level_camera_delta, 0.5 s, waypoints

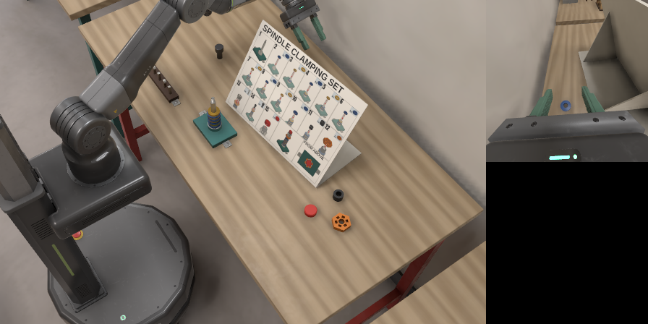R 216 1229 1257, 48 61 -64, -80 0 -60, 58. Base. Camera 2249, 0 83 55, 100 0 0

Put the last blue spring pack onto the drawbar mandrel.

R515623503497493497500 B500500500
